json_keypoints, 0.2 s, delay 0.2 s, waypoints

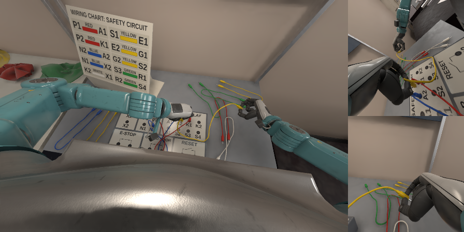R 425 -261 939, 35 53 -77, 92 -33 19, 1, tips 17 35 106, 18 57 108, 7 45 63. L 319 3 970, 20 -7 -98, -36 92 -14, 0, tips 17 -36 107, 20 -53 109, 7 -45 63. Base. Camera 104 9 1424, 44 6 -90, 14 -99 0
{"right": {"points": [382.4, -324.7, 1032.0, 414.9, -257.8, 937.3, 434.2, -264.8, 941.3], "thumb": [17.5, 34.9, 105.7], "index": [18.4, 57.1, 107.7], "middle": [6.6, 44.5, 63.0]}, "left": {"points": [295.7, 11.6, 1087.8, 315.5, 12.4, 969.1, 322.8, -6.1, 971.8], "thumb": [17.4, -36.2, 106.7], "index": [19.6, -52.8, 108.9], "middle": [6.6, -44.7, 62.9]}, "base": [0.0, 0.0, 0.000]}

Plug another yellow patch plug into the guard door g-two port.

{"right": {"points": [374.6, -295.2, 1049.9, 428.2, -217.7, 975.0, 445.1, -227.0, 980.1], "thumb": [18.2, 42.3, 102.1], "index": [19.5, 49.5, 103.9]}, "left": {"points": [293.3, 13.0, 1072.6, 303.9, 19.0, 952.8, 311.0, 0.3, 954.1], "thumb": [18.6, -41.5, 103.6], "index": [20.5, -47.3, 105.0], "middle": [6.6, -44.6, 62.6]}, "base": [0.1, 0.1, 0.000]}
